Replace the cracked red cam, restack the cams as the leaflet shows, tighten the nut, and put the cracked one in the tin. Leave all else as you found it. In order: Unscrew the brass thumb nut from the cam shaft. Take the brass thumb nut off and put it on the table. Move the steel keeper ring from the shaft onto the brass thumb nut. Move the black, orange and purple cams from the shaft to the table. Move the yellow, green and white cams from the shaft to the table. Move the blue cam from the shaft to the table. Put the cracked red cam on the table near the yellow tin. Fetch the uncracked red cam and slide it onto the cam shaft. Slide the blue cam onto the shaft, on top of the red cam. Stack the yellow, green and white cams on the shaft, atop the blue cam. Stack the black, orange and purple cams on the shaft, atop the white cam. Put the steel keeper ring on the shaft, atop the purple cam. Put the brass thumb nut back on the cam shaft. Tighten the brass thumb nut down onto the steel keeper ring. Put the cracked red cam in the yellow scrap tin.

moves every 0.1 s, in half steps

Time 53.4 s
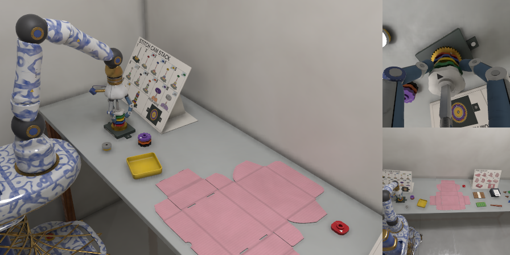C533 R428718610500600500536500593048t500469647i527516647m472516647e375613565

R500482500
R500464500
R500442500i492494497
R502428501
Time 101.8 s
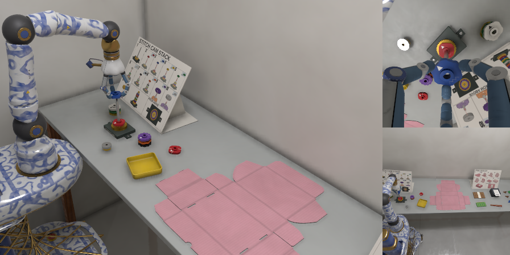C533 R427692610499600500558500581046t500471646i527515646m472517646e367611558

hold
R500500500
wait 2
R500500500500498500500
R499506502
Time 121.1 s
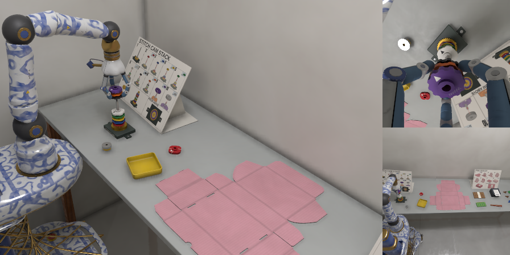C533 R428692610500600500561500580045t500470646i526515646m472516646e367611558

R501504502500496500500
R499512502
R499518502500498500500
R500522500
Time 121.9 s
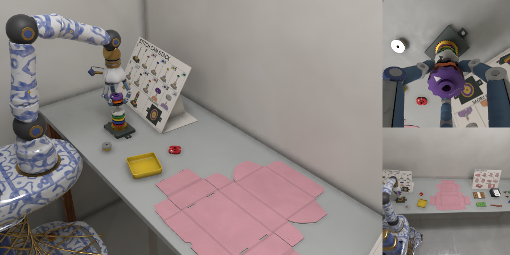C533 R428701610500600500559500581045t500470646i526515646m472516646e369612560

R500528500
R500532500
R500532500
R500520500
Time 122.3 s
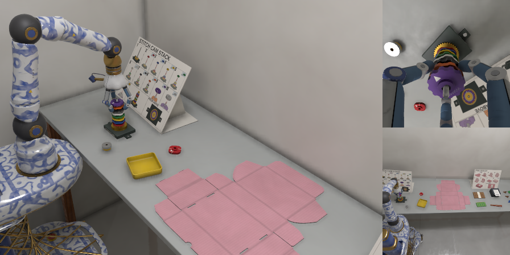C533 R428708610500600500559500581045t500470646i526515646m472516646e371612562

R500506500
hold
hold
Rt500503499i496498499m504497499
R502500501t500501500i499500500m501500500
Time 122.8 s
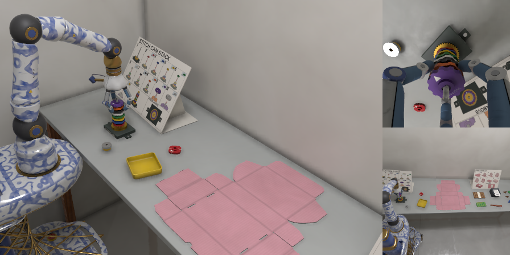C533 R428708610500600500559500581046t500470646i526516646m472516646e371612562

Rt500499500i501500500m499501500
Rt500498500i501501500m499501500
R502500501t500498500i502501500m498501500
Rt500497500i502502500m497502500
Rt500490500i507504500m493504500
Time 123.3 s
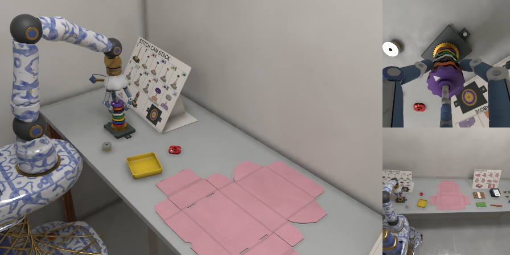C533 R428708610500600500559500581051t500467647i529517646m470517646e372612562

Rt500491500i507504500
Rt500494500m496502500
hold
R500490500
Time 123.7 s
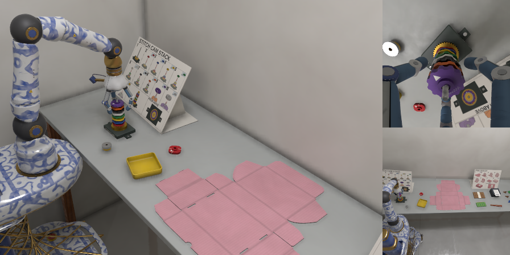C533 R428708610500600500559500581066t500459647i535521646m464520646e372612562

R500472500
R501462498t500505500i496497500m504498500
R501460498
R496466493500496500500t500505500
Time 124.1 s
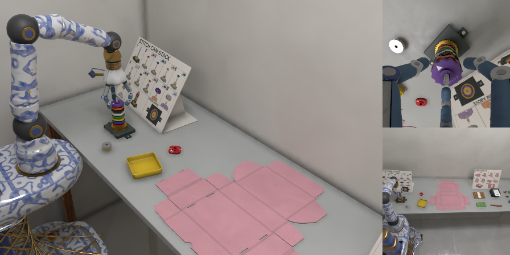C533 R428702610500600500559500581063t500461647i534520646m466520646e369612560

R487476482499490502500t500504500i496498500m504498500
R477490462499482502500t500504499i496498499m504498499
R473504442500476500500t500502500i499500500m501500500
R474520432500472500500t500502500i498499500m501499500
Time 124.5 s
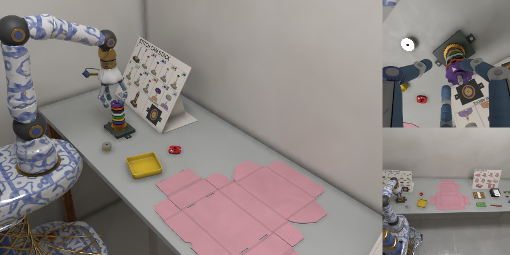C533 R424698602500600500548500588052t500466646i529517646m470517646e363611554

R480538430499468502500t500505499i495497499m505497499
R486552432499468502500t500499500i500500501m501500500
R491558435498468499500t500498500
R497562439498468499500m498501501
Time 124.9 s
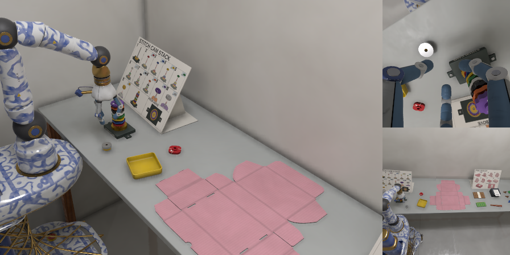C533 R421709587500600501525500597049t500467646i528516647m472517646e358611549

R501564446500468500500i501501500
R500558454500472500500
R501544467498480499500
R502528480498488499500
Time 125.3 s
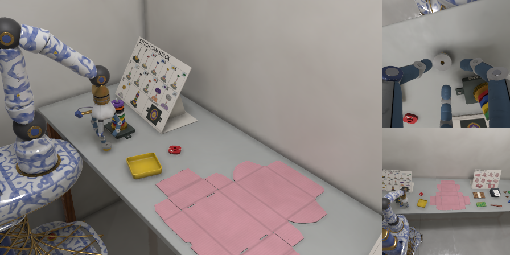C533 R421722576500600500504500600052t500466646i529517647m471517646e361611550

R503510490
hold
R500500500
hold
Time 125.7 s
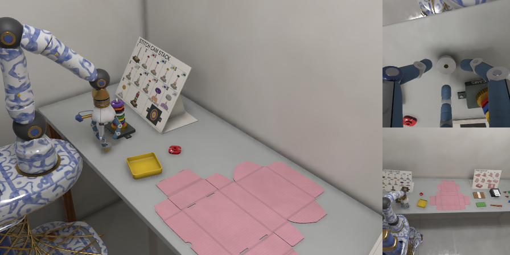C533 R421723575500600500502500600052t500466646i529517647m471517646e362611550

R500508500
R500524500
R502532501
R500528500
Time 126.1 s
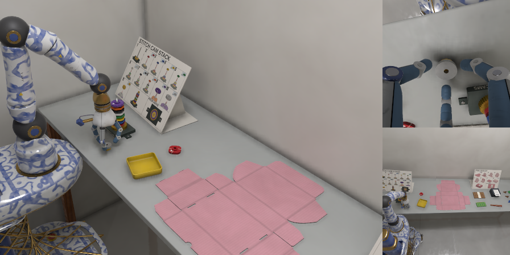C533 R421729575500600500502500600052t500466646i529517647m471517646e365611553

R500518500
R500508500
hold
hold
Rt500502500i498498500m502499500
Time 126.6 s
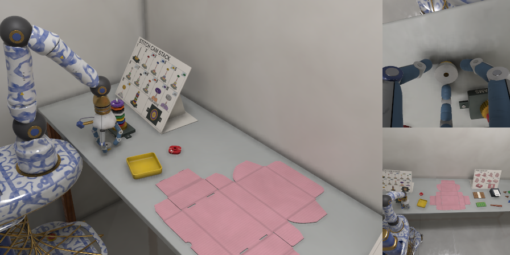C533 R421730575500600500502500600052t500466646i529517647m471517646e367611554

Rt500504500i496497500m504498500
Rt500504500i496497500
Rt500504500i496497500m504498500
Rt500504500i495498500m504498500
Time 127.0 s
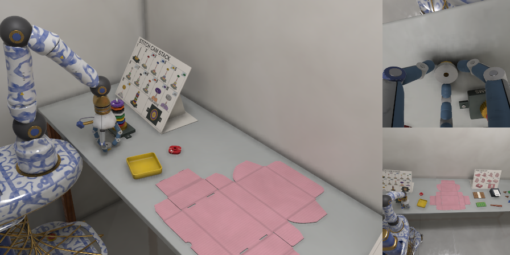C533 R421730575500600500502500600043t500470646i525514647m474515646e367611554

Rt500504500i495498500m504498500
Rt500504500i495498500m504497500
Rt500504500i495497500m504497500
Rt500499500i499499500m500499500
Rt500503499i495497498m504498498
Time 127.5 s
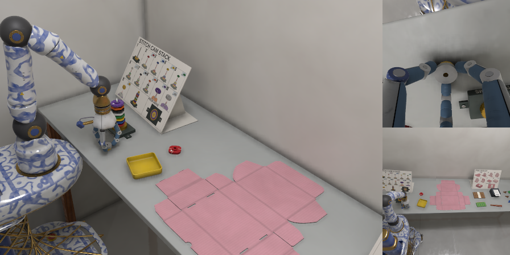C533 R421730575500600500502500600035t500474647i521513648m478513647e367611554

Rt500506497i491494495m509495496
Ri491495496
R500498500m508496497
R500488500t500506498
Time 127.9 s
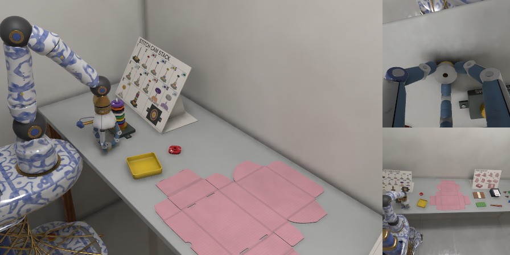C533 R421730575500600500502500600033t500474646i520512646m478512646e367611554

R499474502500498500500
R500456506500490500500i493496497
R501440513500482500500
R501426525500476500500
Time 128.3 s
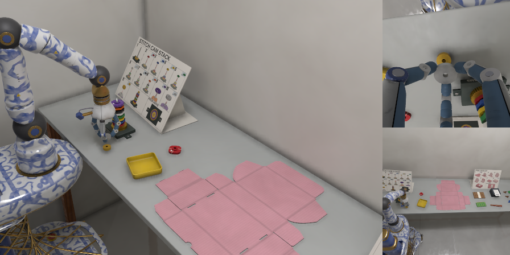C533 R421719578500600500493500600033t500474646i520512646m479512646e361611550

R504416537500470500500
R507416548499468502500
R509420555499470502500
R513430564500470500500
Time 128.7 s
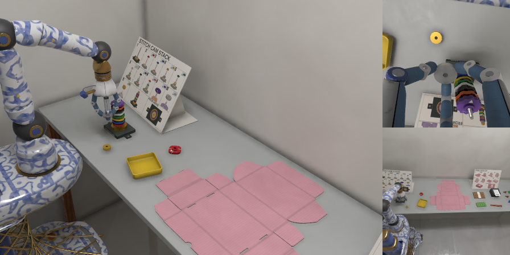C533 R422703587500600500472500596033t500474646i520512646m479513646e357611547

R515440571500468500500
R519456580501468502500
R522472583501470502500
R520490568500476500500
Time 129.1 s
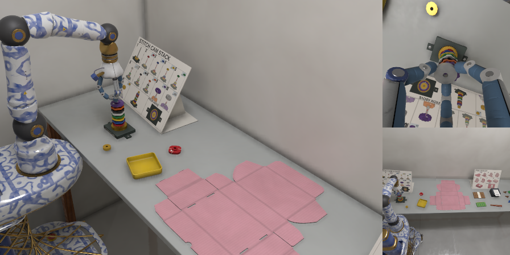C533 R427692606500600499449500586033t500474646i520512646m479513646e364611555

R514502546502484499500
R507504525
hold
R500500500500500500500
hold
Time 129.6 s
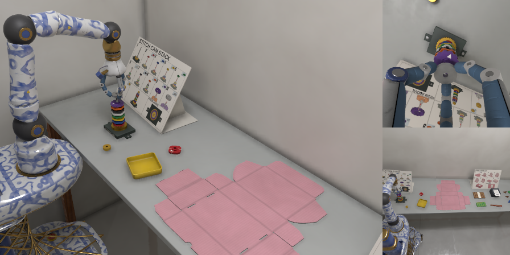C533 R428693610500600500444500583033t500474646i520512646m479513646e368612559

hold
R500502500
R498504499i492496497m507495497
R498508499
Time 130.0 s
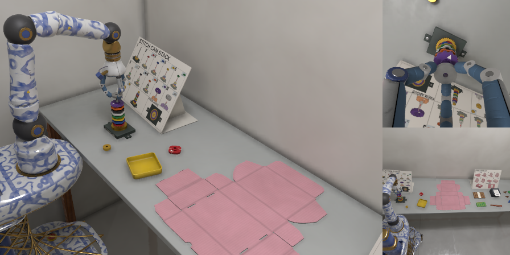C533 R428693610500600500444500583033t500474646i520512646m479512646e368612559

R500508500
R500510500
R500510500
hold
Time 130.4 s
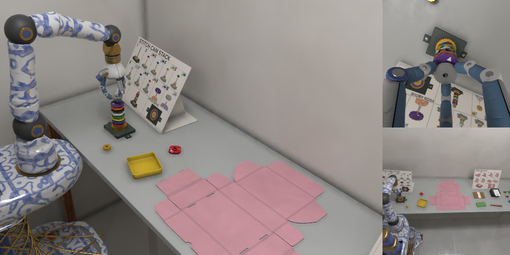C533 R428696610500600500444500583033t500474646i520512646m478512646e368612559

hold
hold
R500506500
R500514500
R500516500
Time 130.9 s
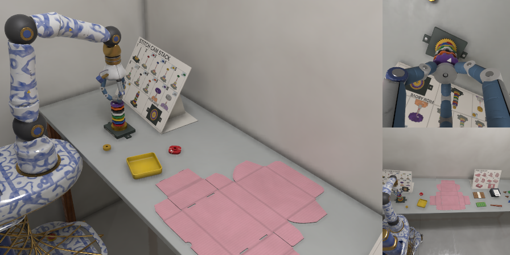C533 R428697610500600500444500583033t500474646i520512646m478512646e369612559

R500514500
hold
hold
hold
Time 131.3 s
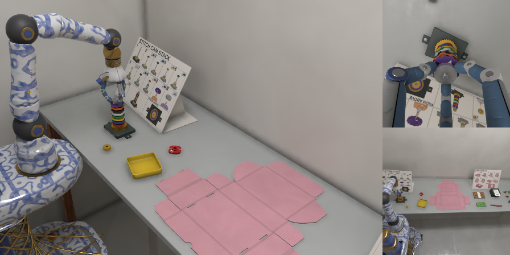C533 R428699610500600500444500583033t500474646i520512646m478512646e369612560

R500500500t500503499i496498498m504498498
R500500500500498500500t500501500i499500500m501500500
Rt500499500i501500500m499500500
R500500500500500500500t500498500i501501500m498501500
R500500500500502500500t500497500i502501500m498501500
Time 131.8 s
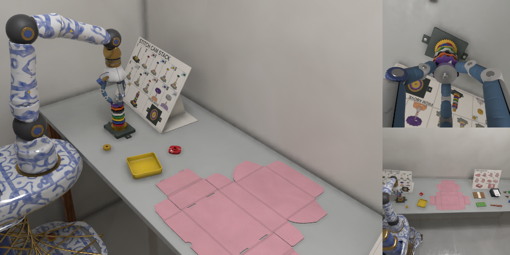C533 R428699610500600500444500583036t500473646i522513647m477513647e369612560

Rt500497500i502501500m498501500
Rt500497500i504502500m497502500
Ri505503500m497502500
R500498500t500500501i503501500m499501500
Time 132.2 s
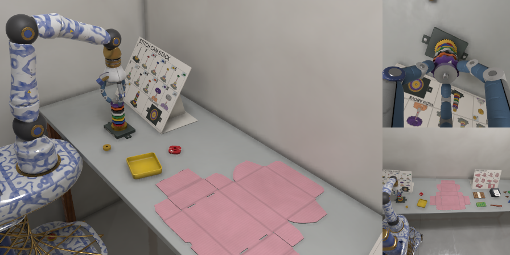C533 R428699610500600500444500583043t500469646i525515647m474515646e369612560

R500488500
R501476498
R504470487500494500500
R508468471500488500500t500500499
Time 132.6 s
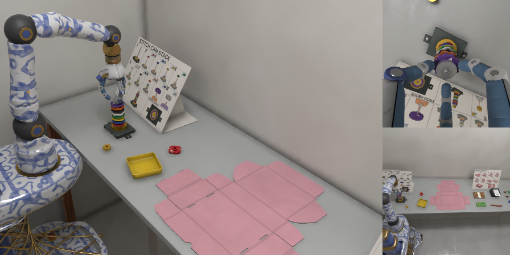C533 R428695609500600500443500582044t500470647i527515647m474515646e368612558

R509480453500482500500
R505498437500478500500
R497524429500474500500
R488552424500468500500
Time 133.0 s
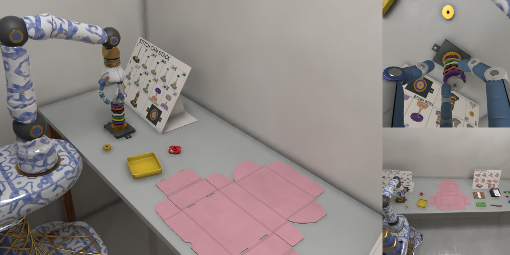C533 R429695596500600501430500571044t500470646i527515647m474515646e363611553

R483572429498466499500
R479580436498466499500
R476584445500466500500
R474586451500468500500
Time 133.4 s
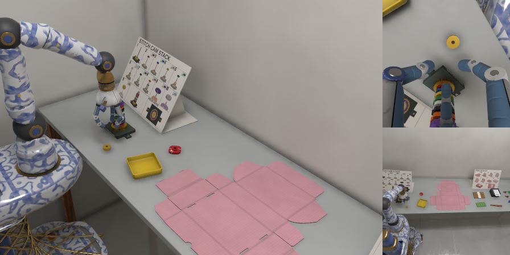C533 R426710583500600501415500553044t500470646i527515647m474515646e361611549

R477572462498474499500
R484554475498480499500
R491530487498488499500
R497510495
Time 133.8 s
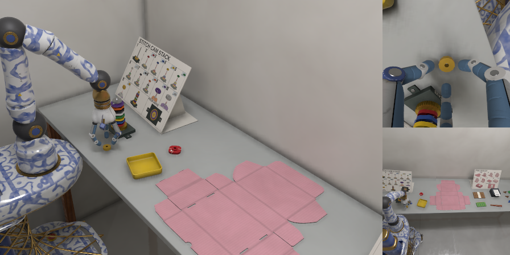C533 R421725575500600500407500536044t500470646i527515647m474515646e363611551

R498500499500500500500
hold
hold
R500512500
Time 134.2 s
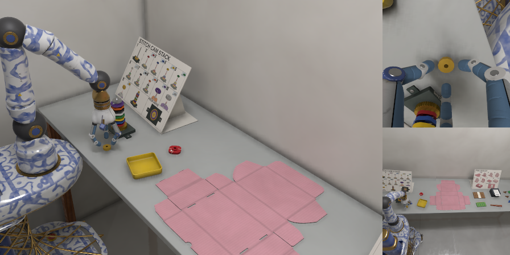C533 R421725575500600500407500536044t500470646i527515647m474515646e363611551

R500530500
R502534501
R500526500
R498514499
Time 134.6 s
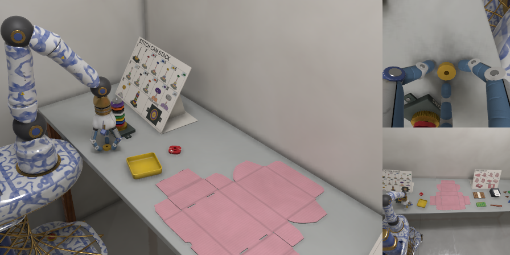C533 R421732575500600500407500536044t500470646i527515647m474515646e368611555

R500504500
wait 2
Ri498500500
Rt500504500i495498500m504498500
hold
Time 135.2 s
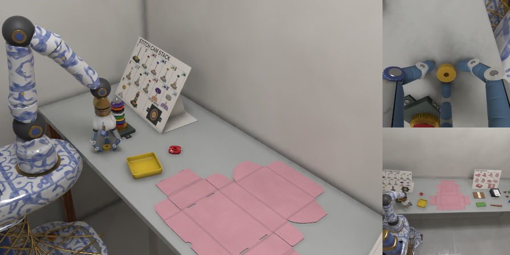C533 R421732575500600500407500536044t500470646i526515647m474515646e368611555

Rt500504500i495497500m504498500
Rt500504500i495497500m504498500
Rt500504500i495497500m504498500
Rt500504500i495497499m504497500
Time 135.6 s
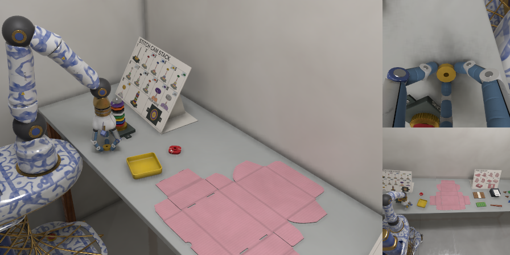C533 R421732575500600500407500536031t500476646i520512647m479512647e368611555

Rt500504500i499499499m504497500
Rt500499500i499499499m500499500
Rt500503499i494496498m504498498
Rt500506497i490494496m508496496
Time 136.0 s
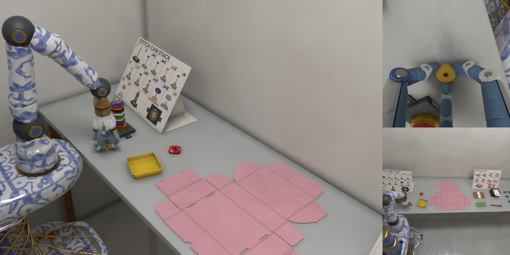C533 R421732575500600500407500536029t500477647i519511647m481511647e368611555

R500490500
R500476500500498500500i492495497
R501460504500490500500
R502446513500480500500i492495496
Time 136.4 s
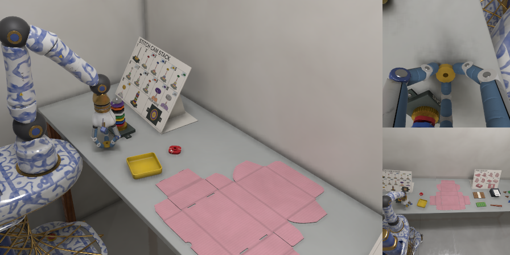C533 R421727576500600500406500533027t500478646i518510647m481511646e365611552

R504434522500472500500t500506498i491494495m509495496
R505430526500466500500t500507498i490494495m510495496
R505430533499466502500t500508497i489493495m511494495
R507432540499466502500
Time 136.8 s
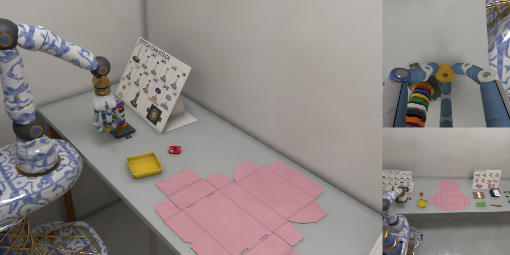C533 R422712582500600500400500510026t500478646i517510646m481510646e359611547

R508434544500466500500
R510438546502466501500
R512442553501466502500
R513448558499466502500
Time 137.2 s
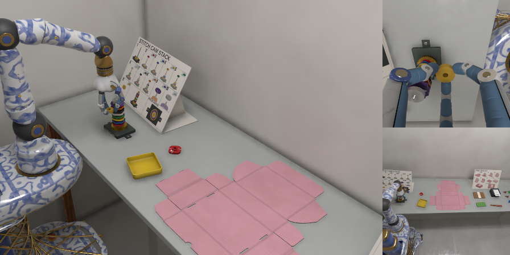C533 R424698592500600500401500483026t500478646i517510647m481510646e360611548

R514460562500468500500
R516470569500468500500
R515486563502472501500
R511500549502478501500
